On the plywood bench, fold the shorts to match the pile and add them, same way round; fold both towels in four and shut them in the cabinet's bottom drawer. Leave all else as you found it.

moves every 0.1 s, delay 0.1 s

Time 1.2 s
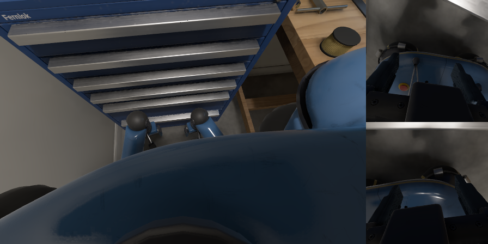C571 R516702307500600500595500530094e562646241 L458683295500600500595500530094e441650221 E482570

hold
E490491
E466468
E433436
E402406
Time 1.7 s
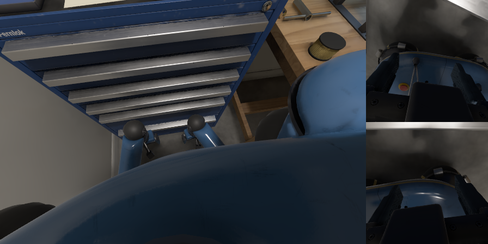C566 R511703307500600500593500538094e561648245 L453684291500600500593500538094e443651215 E478566

E381386
E375381
E387392
E413417
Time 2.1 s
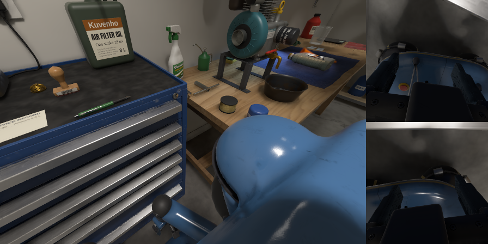C539 R474712297500600500563500578094e548657268 L431694255500600500563500578094e459660185 E449538

E448451
hold
hold
hold
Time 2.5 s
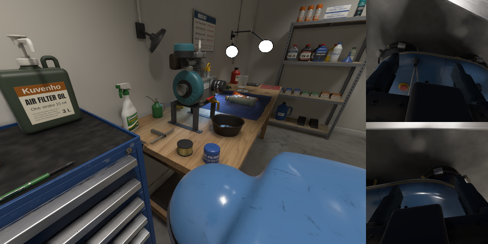C526 R459717288500600500543500590094e538662277 L427699237500600500543500590094e470665175 E435525

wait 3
E502500
E512499
E529498
E552497
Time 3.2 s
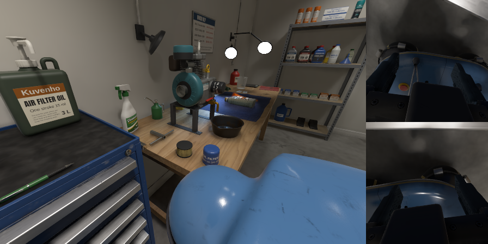C525 R459717289500600500543500590094e538662277 L427699238500600500544500590094e470666175 E436525

E576495
E599493
E620492
E639491
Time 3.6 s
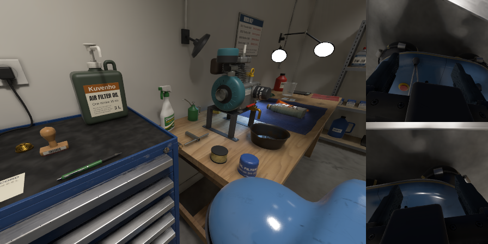C524 R479718297500600500568500574094e551662264 L433699258500600500568500574094e456666186 E452524

E654490
E666489
E673489
E677488
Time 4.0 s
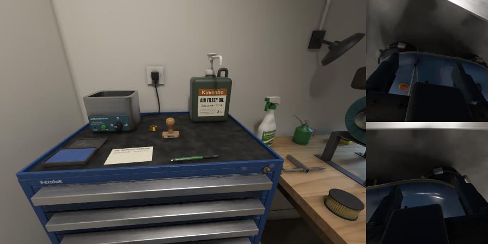C522 R526719295500600500598500518094e562663224 L466700292500600500598500517094e440667220 E490521

E676488
E672489
E663489
E651490
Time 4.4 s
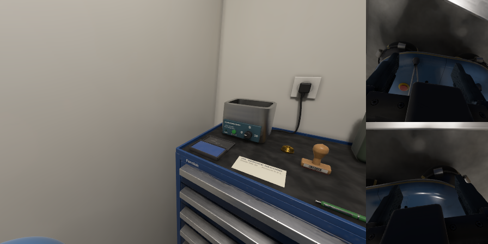C519 R566720256500600500582500443094e542665180 L521701296500600500582500443094e452668264 E535518

E636491
E617493
E595494
E571495
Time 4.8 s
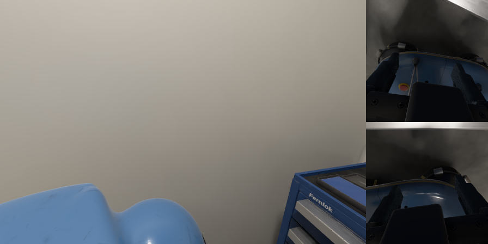C516 R570721211500600500533500406094e506665164 L557702270500600500533500405094e483669284 E571516

E545497
hold
hold
hold
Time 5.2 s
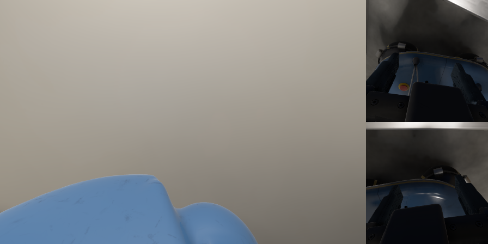C515 R564721194500600500508500400094e490666164 L566703254500600500508500400094e498669286 E585515

hold
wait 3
E496500
E485500
E466500
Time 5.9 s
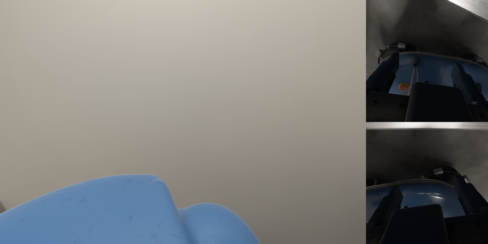C515 R564721194500600500508500400094e490666164 L566703254500600500508500400094e498670286 E585515

E444500
E421500
E400500
E380500
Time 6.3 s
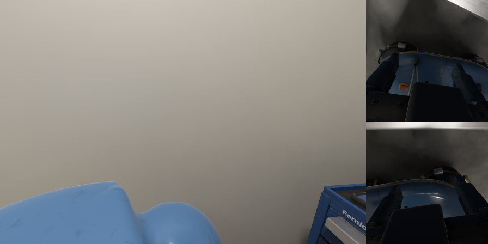C515 R570721212500600500533500406094e507666164 L557703270500600500533500406094e482670284 E570515

E363500
E348500
E336500
E327500
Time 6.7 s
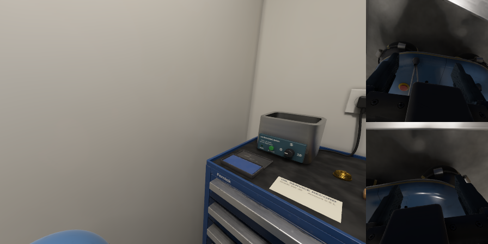C515 R566721256500600500582500442094e542666180 L522703296500600500581500442094e453670264 E535515

E321500
E318500
E319500
E324500
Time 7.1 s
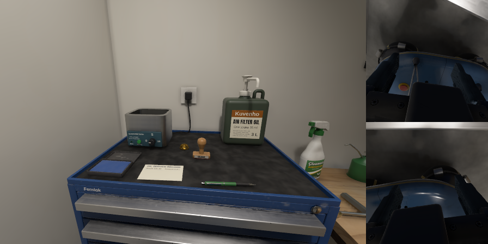C515 R525721295500600500598500518094e562666224 L466703292500600500598500517094e440670220 E490515

E332500
E343500
E356500
E372500
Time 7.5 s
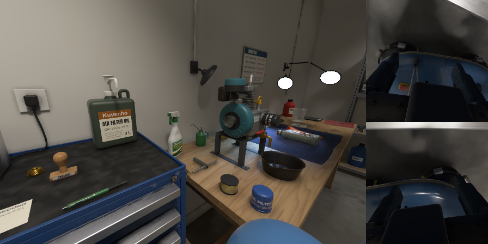C515 R473721295500600500561500579094e547666268 L431703252500600500561500579094e460670182 E447515

E391500
E412500
E434500
E458500
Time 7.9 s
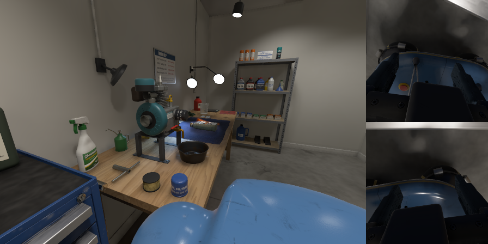C515 R444721276500600500518500598094e523666286 L427703218500600500518500598094e485670169 E420515

hold
hold
hold
hold
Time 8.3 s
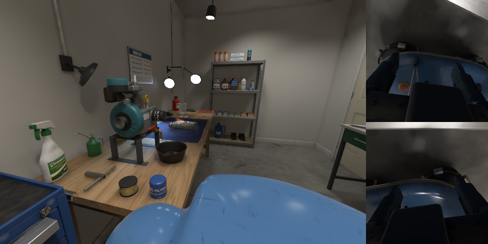C515 R439721270500600500507500600094e517666288 L428703211500600500507500600094e491670168 E414515

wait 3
R500499500 L500499500
R500497500 L500497500
R500494500e500493500 L500493500e500493500
R500490500e500488500 L500490500e501488500
R500487500e500486500 L500488500e501486500
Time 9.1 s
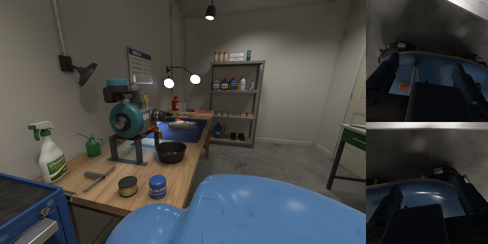C515 R439721269500600500507500600094e517666288 L428702211500600500507500600094e491670168 E414515

R500485500e500484500 L500485500e500484500
R500482500e500481500 L500481500e500481500
R500479500e500480500 L500479500e500480500
R500476500e500480500 L500477500e499480501
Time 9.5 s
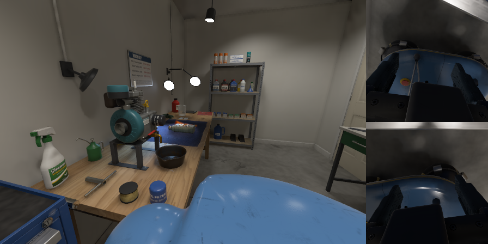C515 R439721269500600500507500600094e517666288 L428703211500600500507500600094e491670168 E414515

R500475500e500480500 L500475500e499480501
R500477500e500480500 L500476500e500480500
R500478500e500479500 L500478500e500479500
R500478500e500479500 L500478500e500479500
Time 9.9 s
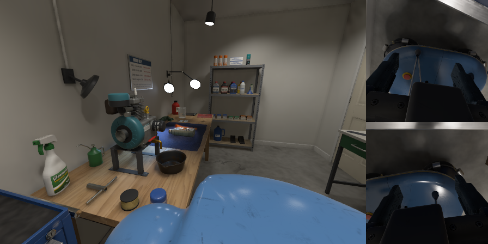C515 R439720269500600500507500600094e517666288 L428701211500600500507500600094e491670169 E414515

R500479500e500479500 L500479500e500479500
R500480500e500479500 L500480500e500480500
R500479500e500480500 L500479500e500480500
R500479500e500479500 L500478500e500479500
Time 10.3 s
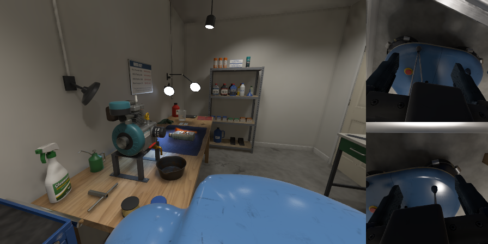C515 R439720269500600500507500600094e517666288 L428701211500600500507500600094e491670169 E414515

R500478500e500479500 L500478500e500479500
R501478500e500479500 L500478500e501479500
R501478500e500479500 L500478500e501479500
R500479500e500479500 L500479500e500479500
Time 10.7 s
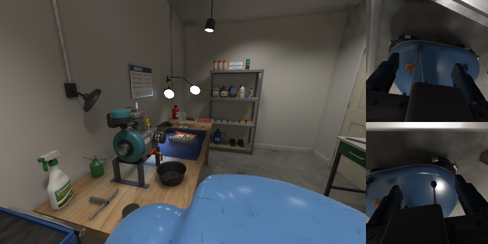C515 R439720269500600500507500600094e517666288 L428701211500600500507500600094e491670169 E414515

R500479500e500480500 L500479500e501479500
R500479500e500479500 L500479500e500479500
R500479500e500479500 L500478500e501479500
R500478500e500479500 L500477500e501479500
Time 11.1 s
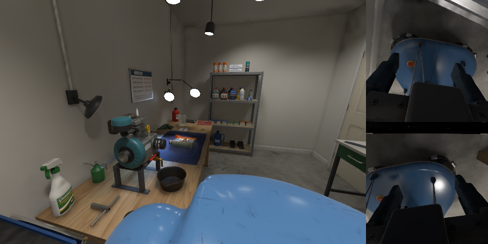C515 R439720269500600500507500600094e517666288 L428701211500600500507500600094e491670169 E414515

R500479500e500479500 L500479500e500479500
R500478500e500480500 L501479500e501480500
R500479500e500479500 L500479500e500479500
R500479500e500479500 L500479500e500479500
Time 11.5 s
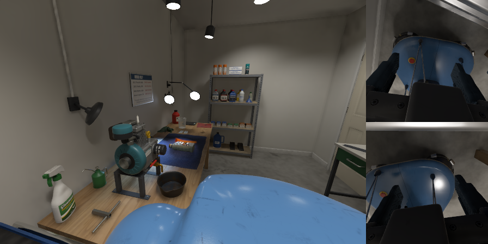C515 R439720269500600500507500600094e517666288 L428701211500600500507500600094e491670169 E414515

R500479500e500479500 L500478500e500479500
R500478500e500479500 L500478500e500479500
R500478500e500479500 L500478500e500479500
R500479500e500479500 L500479500e500479500
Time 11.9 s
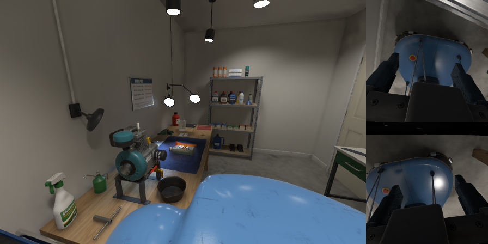C515 R439720269500600500507500600094e517666288 L428701211500600500507500600094e491670169 E414515

R500479500e500479500 L500479500e500480500
R500478500e500480500 L500478500e500480500
R500478500e500479500 L500478500e500479500
R500478500e500479500 L500478500e500479500
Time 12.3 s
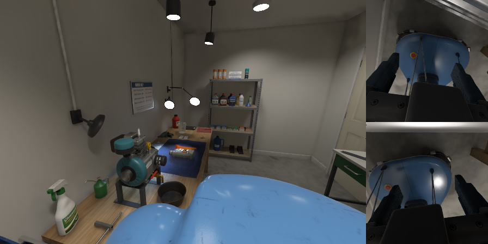C515 R439720269500600500507500600094e517666288 L428701211500600500507500600094e491670169 E414515

R500479500e500479500 L500479500e500479500
R500479500e500479500 L500479500e500479500
R500479500e500479500 L500479500e500479500
R500479500e500479500 L500479500e500479500
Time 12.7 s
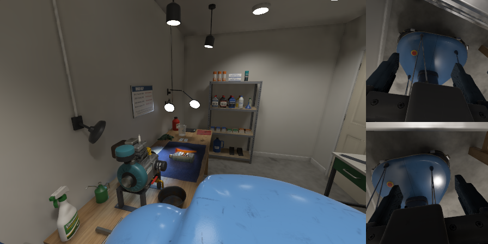C515 R439720270500600500507500600094e517666288 L428701211500600500507500600094e491670169 E414515

R501480500e500479500 L500479500e500480500
R501482500e501480500 L500481500e501480500
R500484500e500480500 L500484500e501480499
R500487500e500483500 L501488500e502483499
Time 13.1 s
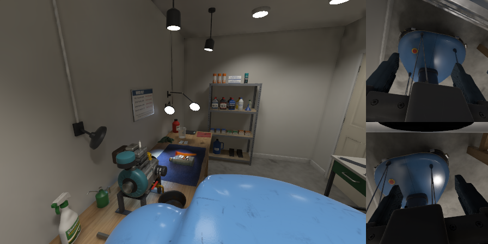C515 R439720270500600500507500600094e517666288 L428701211500600500507500600094e491670169 E414515

R500490500e500489500 L501491500e501488499
R500494500e500494500 L500494500e500494500
R500497500
L500498500
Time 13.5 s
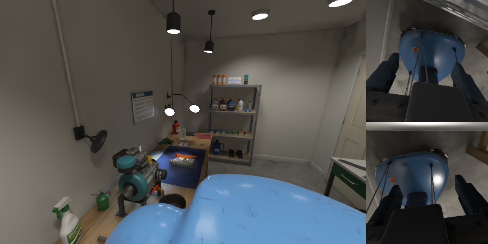C515 R439722270500600500507500600094e517666288 L428703211500600500507500600094e491670168 E414515

hold
hold
hold
E504501
E518504
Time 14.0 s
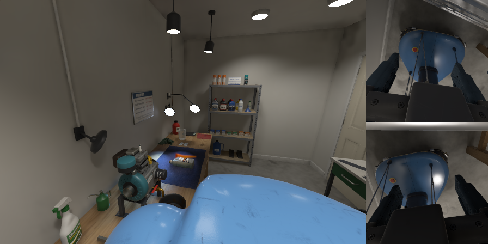C515 R439721270500600500507500600094e517666288 L428703211500600500507500600094e491670168 E414515

E543510
E572517
E601523
E626528
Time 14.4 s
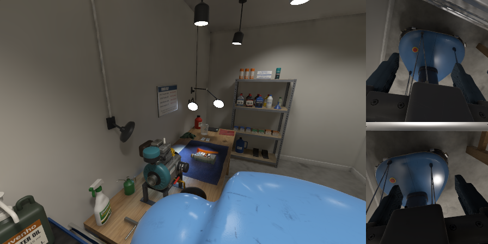C518 R450720281500600500528500596094e529665283 L426702226500600500528500596094e479668171 E426518

E645533
E658536
E663537
E661537
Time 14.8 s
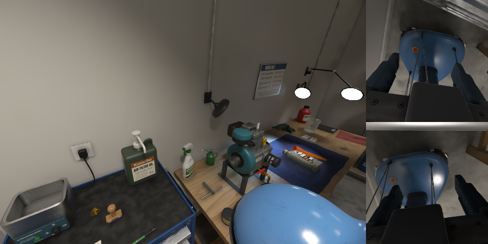C527 R492717300500600500580500560094e557661254 L440698270500600500580500560094e450665194 E463526

E652535
E636531
E614526
E586520
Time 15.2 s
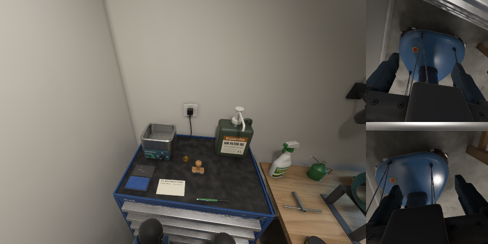C535 R538713290500600500600500499094e561658213 L478695297500600500600500499094e440662232 E501535

E555513
hold
hold
hold
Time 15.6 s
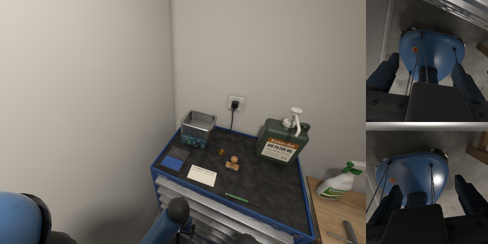C538 R552712279500600500597500475094e555657199 L496693301500600500597500475094e443660247 E515538

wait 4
B500500501
B500500504
B500500509
B500500513
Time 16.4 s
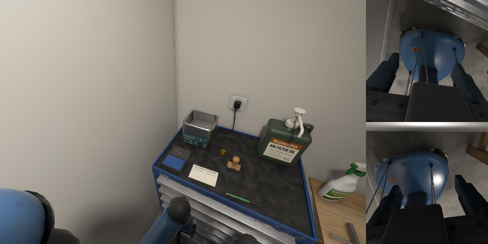C539 R552712278500600500597500474094e555657199 L496693301500600500597500474094e443660247 E515538

B500500517
B500500522
B500500526
B500500530
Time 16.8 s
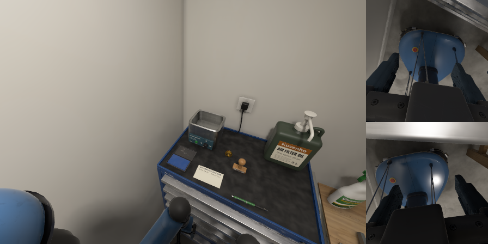C539 R552712278500600500597500474094e555657199 L496693301500600500597500474094e443660247 E515538

B500500534
B500500537
B500500541
B500500545
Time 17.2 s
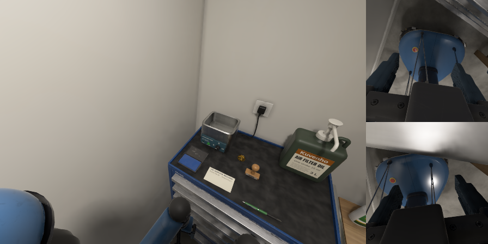C539 R552712278500600500597500474094e555657199 L496693301500600500597500474094e443660247 E515538

B500500549
B500500552
B500500556
L500500500 B500500559
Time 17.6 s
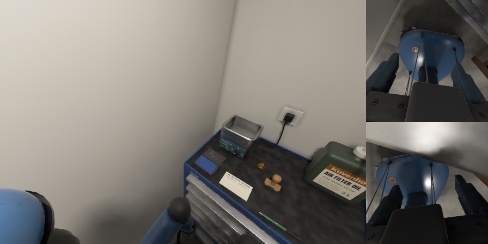C539 R552712278500600500597500474094e555657199 L496693301500600500597500474094e443660247 E515538

B500500562
B500500564
B500500567
B500500570
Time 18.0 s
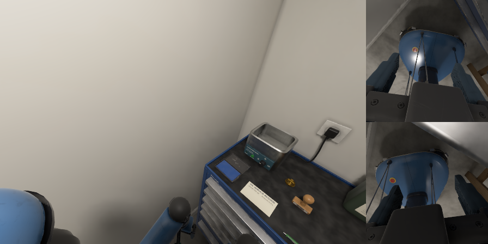C539 R552712278500600500597500474094e555657199 L496693301500600500597500474094e443660247 E515538

B500500572
B500500575
B500500577
B500500578
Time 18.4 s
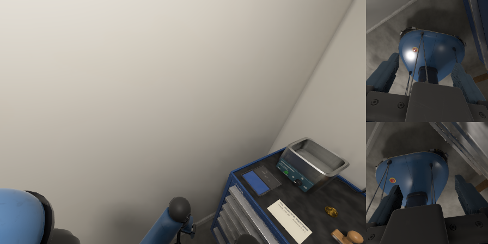C539 R552712278500600500597500474094e555657199 L496693301500600500597500474094e443660247 E515538

B500500579
B500500581
B500500582
B500500583
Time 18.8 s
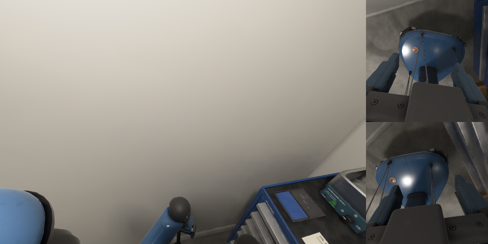C539 R552712278500600500597500474094e555657199 L496693301500600500597500474094e443660247 E515538

B500500584
B500500584
B500500584
B500500585
